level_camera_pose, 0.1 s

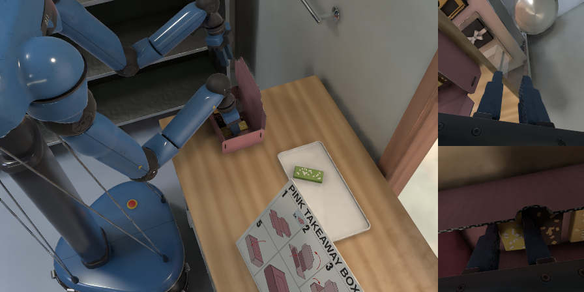R 14 1152 865, 20 98 7, -34 0 94, 33. L -5 1067 1095, 26 96 -12, 42 0 91, 25. Base. Camera 1178, -3 83 56, 100 3 0
R504788466520598507466500594033 L499767524526596488542500591025 B500500500

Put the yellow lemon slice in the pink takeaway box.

R504788466520598507466500594045
